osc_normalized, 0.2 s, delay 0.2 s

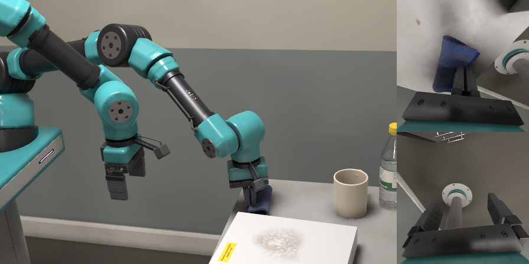R 573 -210 925, 0 0 -100, 0 -100 0, 94. L 792 8 773, 3 2 -100, -95 -32 -4, 3. Camera 1155 -1371 1643, -30 85 -43, 95 29 -8

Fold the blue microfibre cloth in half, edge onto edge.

[0.000, 0.000, 0.000, 0.000, 0.000, 0.000, -1.00, 0.007, 0.002, 0.000, 0.000, 0.000, 0.000, 0.94]
